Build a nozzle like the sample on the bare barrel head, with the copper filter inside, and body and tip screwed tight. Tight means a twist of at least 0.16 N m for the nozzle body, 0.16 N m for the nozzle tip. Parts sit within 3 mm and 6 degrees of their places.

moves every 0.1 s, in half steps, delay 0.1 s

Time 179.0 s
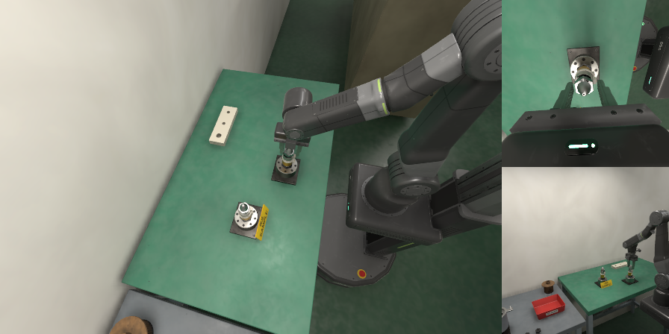C561 R526674359500600500597500476044e590554333

R504500497500500500465
hold
hold
R504500497500542500500
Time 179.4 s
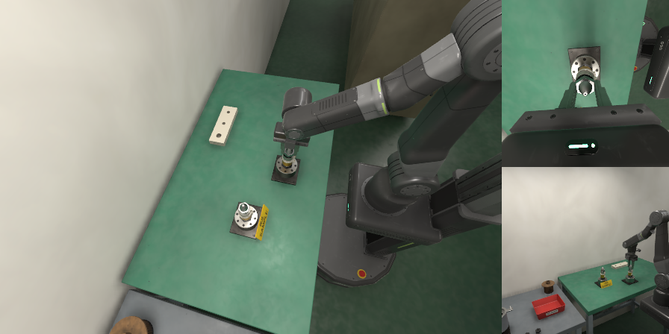C561 R525674360500600500597500476033e590554333

R504500499500586500500
R504500499500602500500
R504500497500602500500
R506500497500602500500
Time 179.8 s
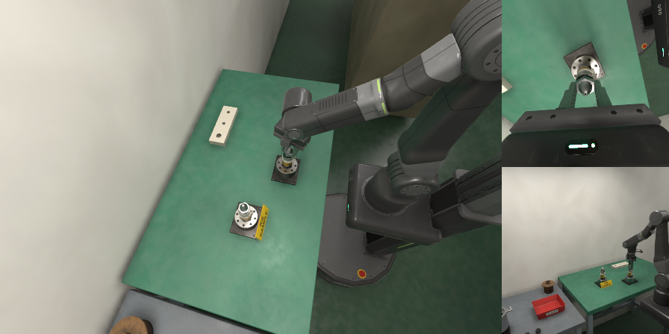C561 R525674360500600500574500433033e590554333

R506500497498602500500
R506500497498604500500
R506500497500604500500
R506500497498602500500
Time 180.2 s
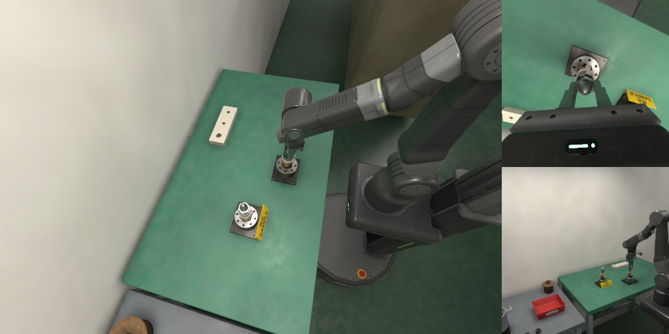C561 R525674360500600500508500400033e590554333

R506500497498602500500
R506500497498604500500
R506500497498604500500
R506500497498602500500
